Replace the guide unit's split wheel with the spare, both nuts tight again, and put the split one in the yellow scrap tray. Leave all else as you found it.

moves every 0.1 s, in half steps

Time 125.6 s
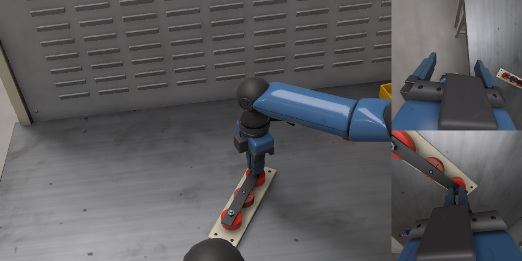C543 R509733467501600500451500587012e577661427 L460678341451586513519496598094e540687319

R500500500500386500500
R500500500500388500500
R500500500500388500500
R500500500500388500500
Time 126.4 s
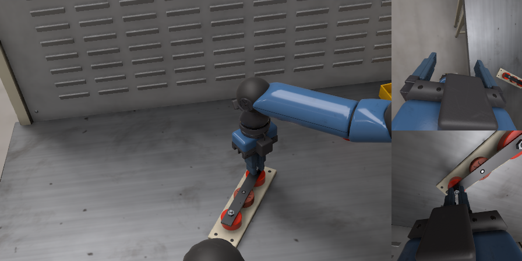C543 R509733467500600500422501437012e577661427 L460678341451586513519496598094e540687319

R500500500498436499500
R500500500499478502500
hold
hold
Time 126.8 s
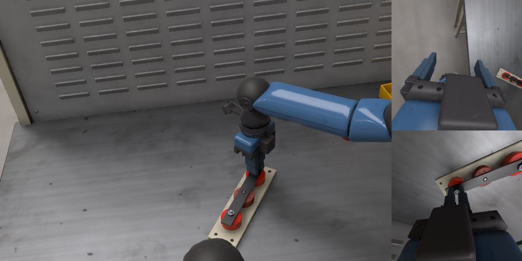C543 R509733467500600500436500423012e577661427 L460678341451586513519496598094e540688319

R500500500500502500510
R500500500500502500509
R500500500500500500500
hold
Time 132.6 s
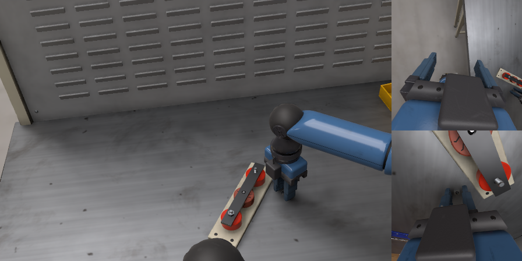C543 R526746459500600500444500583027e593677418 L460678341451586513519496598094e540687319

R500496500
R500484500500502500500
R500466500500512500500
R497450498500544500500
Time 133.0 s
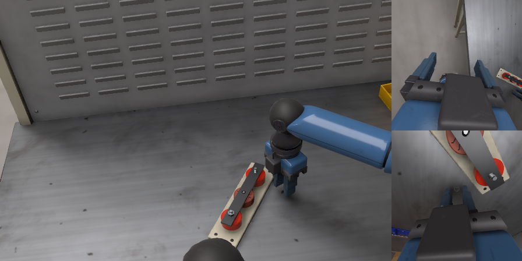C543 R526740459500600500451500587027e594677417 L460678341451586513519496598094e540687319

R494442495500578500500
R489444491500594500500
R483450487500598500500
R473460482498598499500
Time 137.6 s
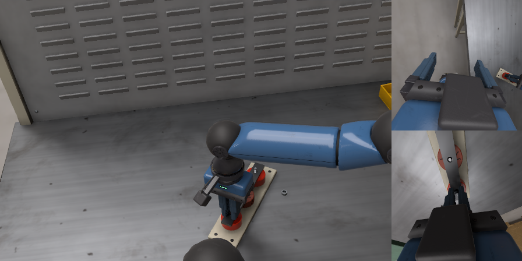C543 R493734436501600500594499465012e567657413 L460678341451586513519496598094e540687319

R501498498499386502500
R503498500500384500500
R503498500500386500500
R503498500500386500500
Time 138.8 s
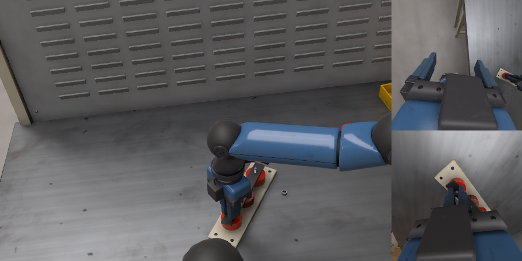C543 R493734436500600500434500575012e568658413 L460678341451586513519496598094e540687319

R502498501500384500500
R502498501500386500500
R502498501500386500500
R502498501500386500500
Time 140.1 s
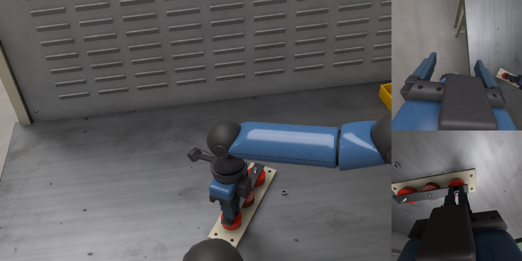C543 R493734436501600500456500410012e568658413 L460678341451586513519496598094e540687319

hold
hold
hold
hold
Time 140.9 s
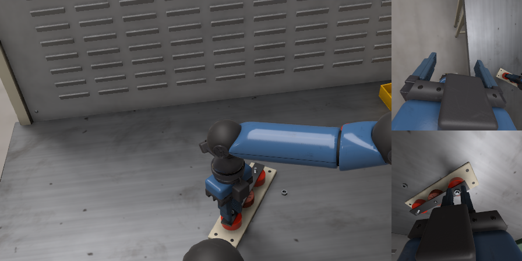C543 R493734436500600500419500441021e568658413 L460678341451586513519496598094e540687319

R501500498500612500500
R502498501500612500500
R500498500500612500500
R500500500500614500500
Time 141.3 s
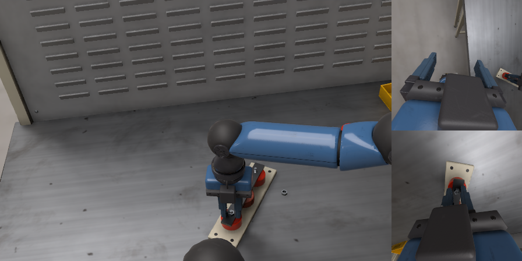C543 R493734436500600500403500523021e568658413 L460678341451586513519496598094e540687319

R500500500500614500500
R501500498500612500500
R501500498500612500500
R500500500500612500500
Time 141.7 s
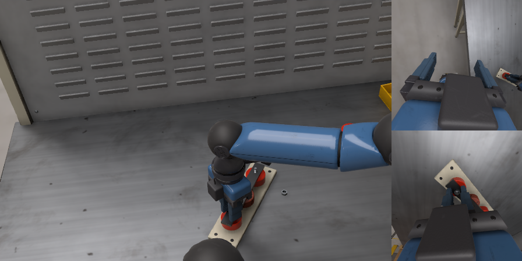C543 R493734436500600500455500589021e568659413 L460678341451586513519496598094e540687319

R500500500498612499500
R500498500498614499500
R502498501500614500500
R500498500500614500500
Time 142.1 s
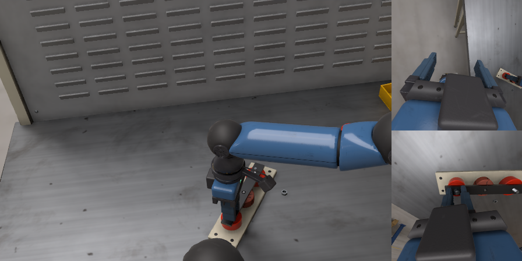C543 R494734436500600500540500592021e568658413 L460678341451586513519496598094e540687319

R500500500500612500500
R500500500500612500500
R501500498500612500500
R501500498500614500500
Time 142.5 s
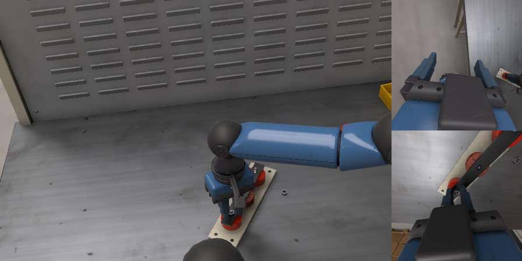C543 R494734436500600500596500528021e568658413 L460678341451586513519496598094e540687319

R500498500500614500500
R500498500500612500500
R500500500500612500500
R500500500500612500500
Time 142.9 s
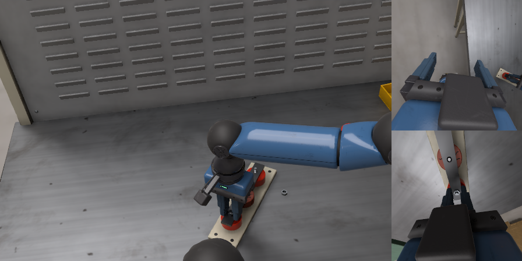C543 R493734436500600500583500445021e568658413 L460678341451586513519496598094e540687319

R500498500500604500479
R500498500500564500500
R500500500500522500500
hold
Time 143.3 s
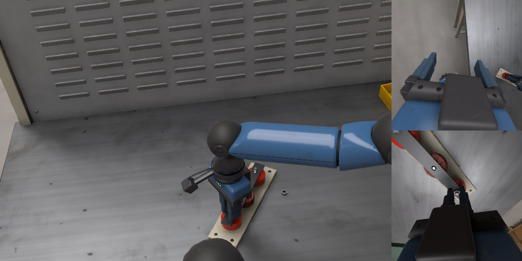C543 R493734436500600500555500417013e568658413 L460678341451586513519496598094e540687319

hold
hold
R500498500500492500500
R500498500500452500500
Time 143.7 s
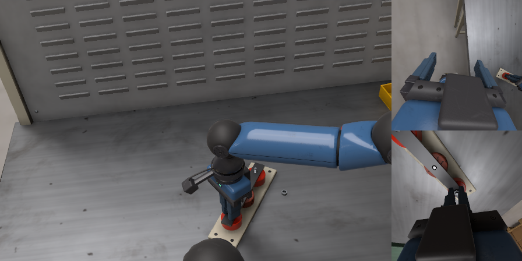C543 R493734436500600500562500421012e568658413 L460678341451586513519496598094e540688319

R500498500500408500500
R500498500500390500500
R500498500500388500500
R503498500500388500500
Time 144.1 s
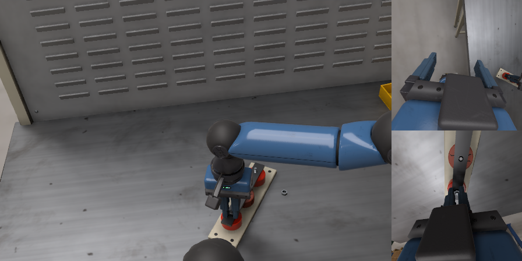C543 R493734436500600500600500493012e568658413 L460678341451586513519496598094e540687319

R503498500500388500500
R503498500500386500500
R503498500500386500500
R503498500500388500500
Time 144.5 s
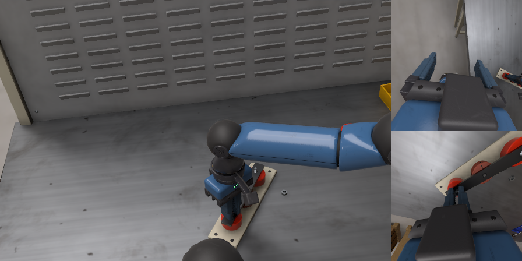C543 R493734436500600500569500572012e568658413 L460678341451586513519496598094e540687319

R503498500500388500500
R503498500498388499500
R503498500498386499500
R503498500500386500500
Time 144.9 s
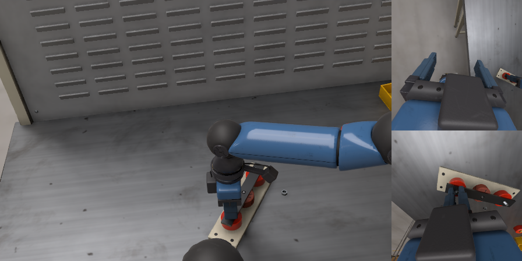C543 R493734436500600500489500599012e568658413 L460678341451586513519496598094e540687319

R503498500500388500500
R503498500500388500500
R502498501500388500500
R502498501500388500500
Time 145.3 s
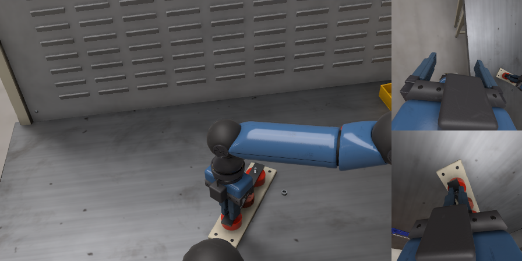C543 R493734436500600499417500556012e568658413 L460678341451586513519496598094e540687319

R502498501500386500500
R502498501500386500500
R502498501500388500500
R502498501502388501500
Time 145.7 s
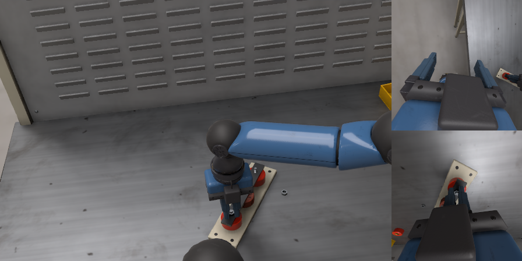C543 R493734436500600499404500473012e568658413 L460678341451586513519496598094e540687319

R502498501502388501500
R502498501500386500500
R502498501500394500500
R502498501500436500500
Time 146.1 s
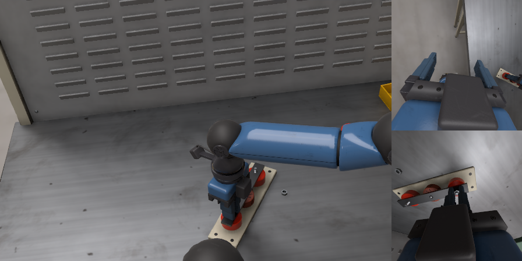C543 R493734436500600500452500412012e568658413 L460678341451586513519496598094e540687319

R502498501500480500500
hold
R502500501500500500500
hold
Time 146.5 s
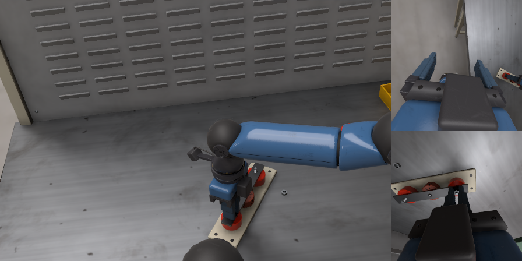C543 R493734436500600500456500410012e568658413 L460678341451586513519496598094e540687319

hold
R502500501500500500510
R502500501500500500509
hold
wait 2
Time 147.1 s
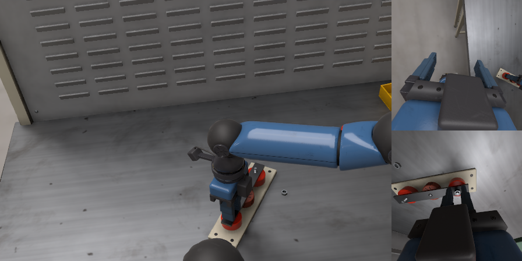C543 R494734436500600499456500410021e568658413 L460678341451586513519496598094e540687319

hold
R500498497500508500500
R500498497500548500500
R500500500501592498500
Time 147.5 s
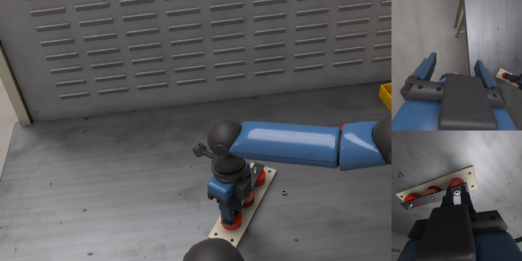C543 R494734436500600500434500425021e568658413 L460678341451586513519496598094e540687319

R500500500501610498500
R500498500500612500500
R500498500500612500500
R500500500500614500500
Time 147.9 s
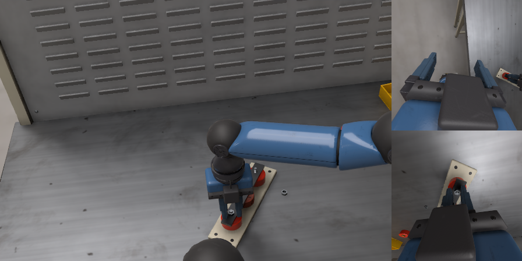C543 R493734436500600500400500502021e568658413 L460678341451586513519496598094e540687319

R500500500502614501500
R500498500500612500500
R501498498500612500500
R502500501500614500500
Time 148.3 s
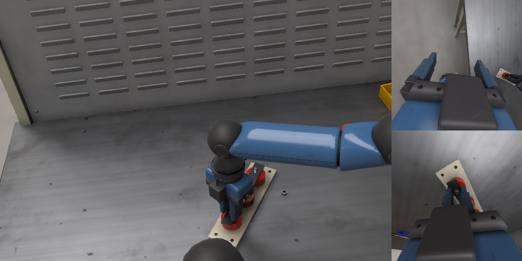C543 R494734436500600500437500578021e568658413 L460678341451586513519496598094e540687319

R500500500500612500500
R500500500500612500500
R501500498500612500500
R501500498500614500500
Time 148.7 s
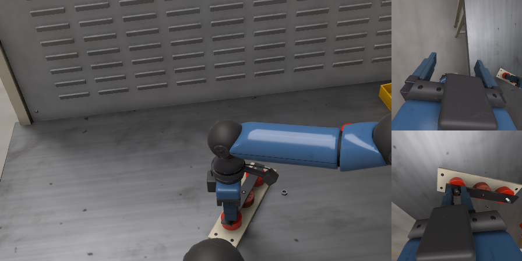C543 R493734436500600500519500598021e568659413 L460678341451586513519496598094e540687319

R500498500500614500500
R500498500500612500500
R502500501500612500500
R500500500500614500500
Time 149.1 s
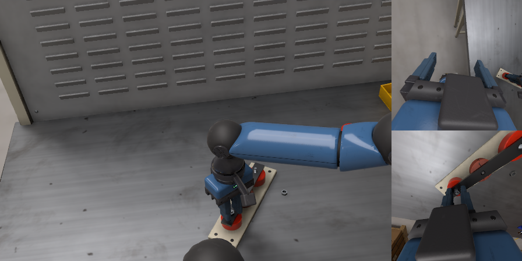C543 R494734436500600500588500548021e568658413 L460678341451586513519496598094e540687319

R500500500500614500500
R500498500500612500500
R500498500500612500500
R500498500500612500500
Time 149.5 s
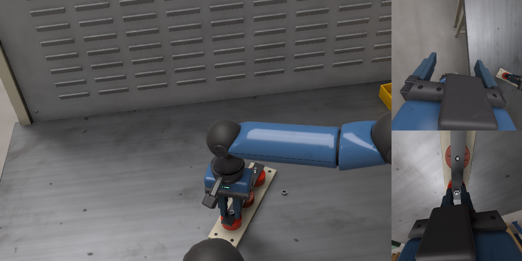C543 R494734436501600500593499464021e568658413 L460678341451586513519496598094e540687319

R500500500500612500500
R500500500502606501479
R500500500502566501500
hold
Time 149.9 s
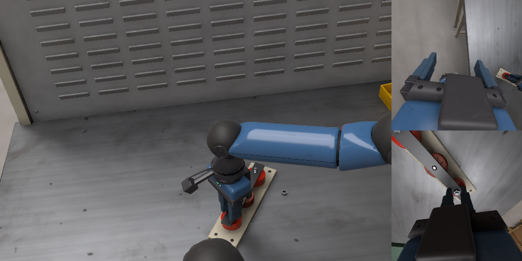C543 R493734436500600500556500417021e568658413 L460678341451586513519496598094e540687319

R500498500500502500500
hold
hold
R500498500500492500500
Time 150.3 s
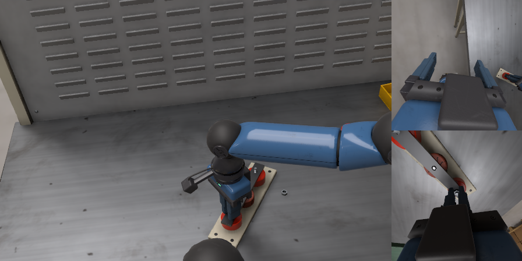C543 R493734436500600500556500417012e568658413 L460678341451586513519496598094e540688319

R500498500500452500500
R500498500500408500500
R500498500500390500500
R501498498500388500500
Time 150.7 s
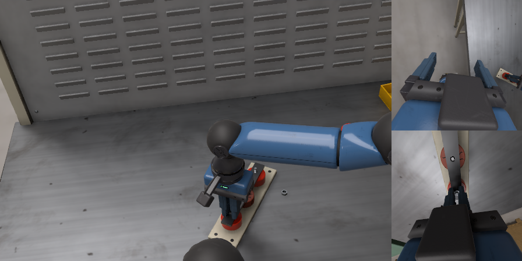C543 R493734436500600500596500471012e568658413 L460678341451586513519496598094e540687319

R501498498498388499500
R501498498498388499500
R503498500500388500500
R503498500500386500500
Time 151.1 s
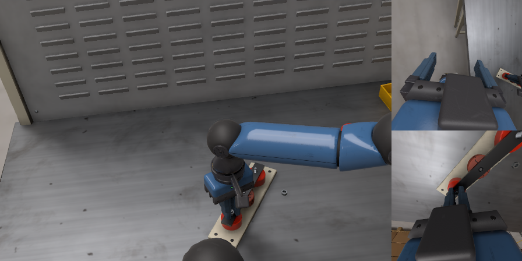C543 R493734436500600500584500555012e568658413 L460678341451586513519496598094e540688319

R503498500498386499500
R503498500498388499500
R503498500500388500500
R503498500500386500500
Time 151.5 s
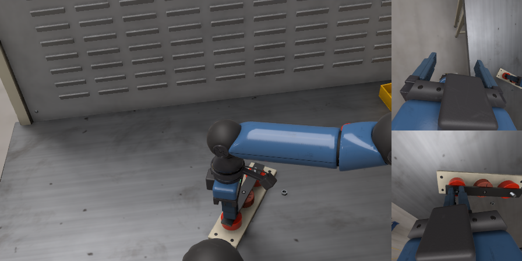C543 R493734436500600500512500599012e568658413 L460678341451586513519496598094e540687319

R503498500500388500500
R503498500500388500500
R503498500500386500500
R502498501500386500500
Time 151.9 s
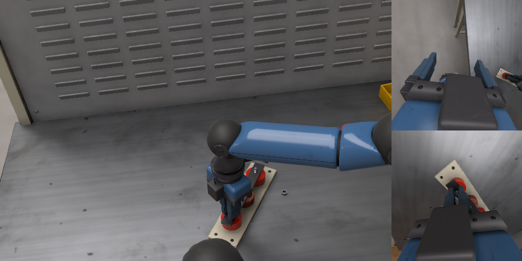C543 R493734436500600500431500573012e568658413 L460678341451586513519496598094e540687319

R502498501500388500500
R502498501500388500500
R502498501500388500500
R502498501500386500500
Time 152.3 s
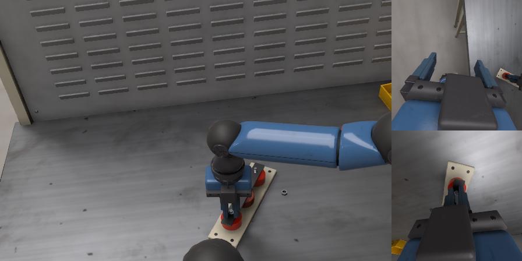C543 R493734436500600499400500494012e568658413 L460678341451586513519496598094e540687319

R502498501502386501500
R502498501502388501500
R502498501500388500500
R502498501500394500500
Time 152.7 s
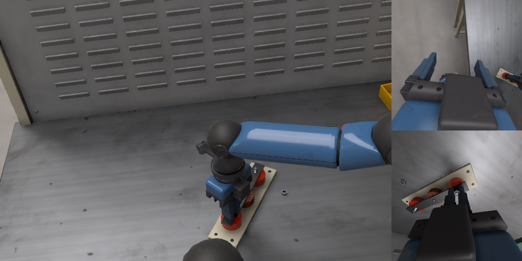C543 R493734436500600500440500420012e568658413 L460678341451586513519496598094e540687319

R502498501500436500500
R502498501500478500500
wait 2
R502498501500502500510
R502498501500502500509
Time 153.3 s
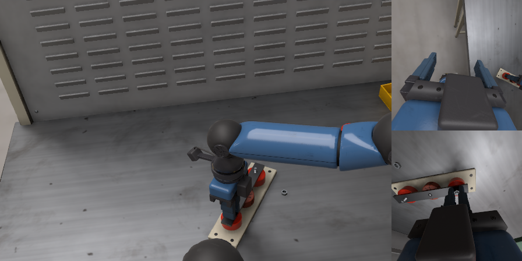C543 R493734436500600500456500410012e568658413 L460678341451586513519496598094e540687319

hold
hold
hold
hold
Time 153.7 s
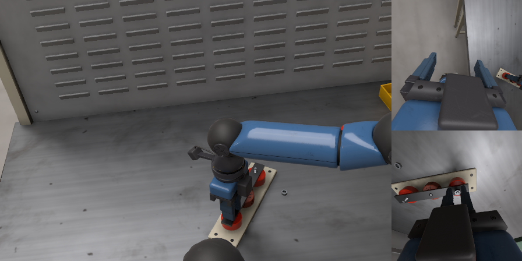C543 R494734436500600500455500411021e568658413 L460678341451586513519496598094e540687319

R498500499500508500500
R498500499500548500500
R501500498500590500500
R501500498500608500500
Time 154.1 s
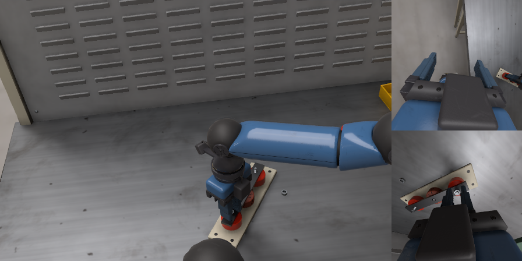C543 R493734436500600500426500432021e568658413 L460678341451586513519496598094e540687319

R500500500501612498500
R500498500501614498500
R500498500500614500500
R500500500500612500500
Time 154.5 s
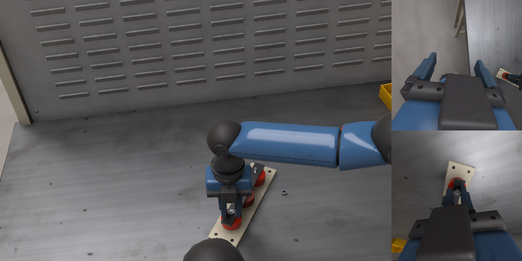C543 R493734436500600500401500513021e568658413 L460678341451586513519496598094e540687319

R500500500500612500500
R500498500500612500500
R502498501500614500500
R502500501500614500500
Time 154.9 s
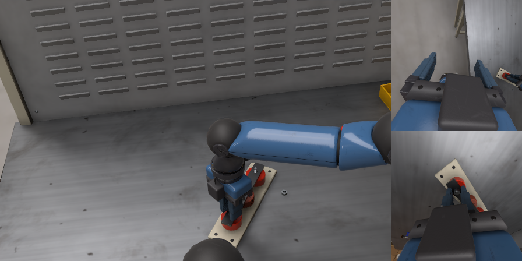C543 R493734436500600500446500584021e568658413 L460678341451586513519496598094e540687319

R501500498500612500500
R501500498500612500500
R500500500500614500500
R500500500500614500500
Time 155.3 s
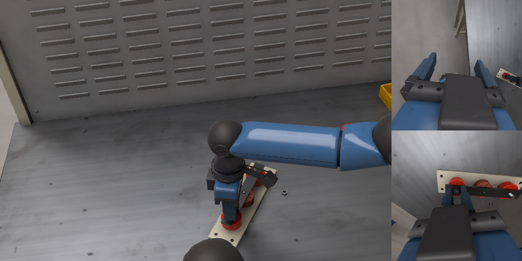C543 R494734436500600500530500595021e568658413 L460678341451586513519496598094e540687319

R500498500500612500500
R500498500500612500500
R500500500500614500500
R500500500500612500500
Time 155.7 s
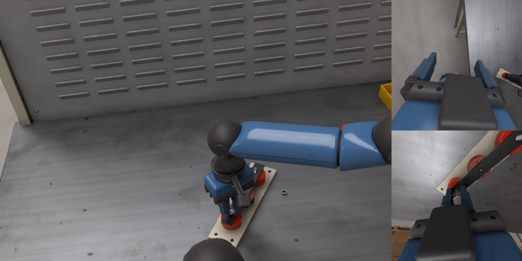C543 R493734436500600500592500538021e568658413 L460678341451586513519496598094e540687319

R501498498500612500500
R501498498500614500500
R500500500500614500500
R500500500500612500500
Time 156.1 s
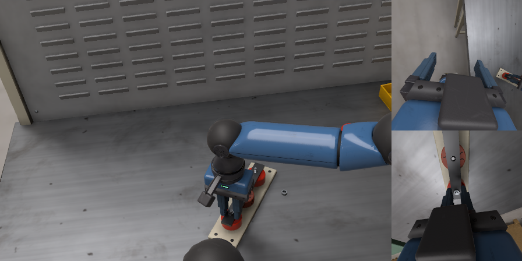C543 R493734436500600500589500454021e568658413 L460678341451586513519496598094e540687319

R500500500500604500479
R500500500500564500500
R500498500500522500500
hold
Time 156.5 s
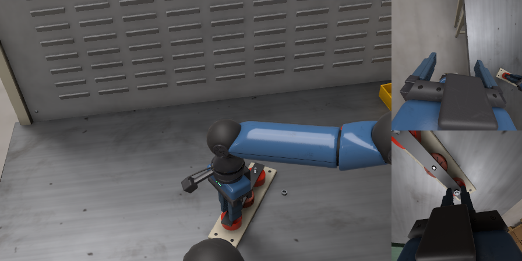C543 R493734436500600500555500417021e568658413 L460678341451586513519496598094e540687319

hold
hold
R500500500500492500500
R500500500500452500500
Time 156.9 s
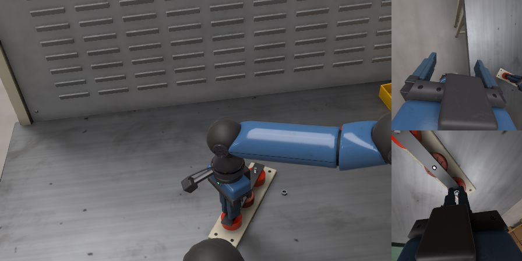C543 R493734436500600500557500418012e568658413 L460678341451586513519496598094e540687319

R500500500500408500500
R500500500500390500500
R500500500500388500500
R502500501500388500500
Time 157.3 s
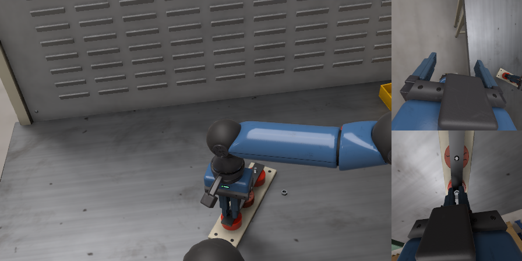C543 R493734436500600500598500482012e568658413 L460678341451586513519496598094e540687319

R503500500500388500500
R503500500500388500500
R501500498498386499500
R503500500498386499500
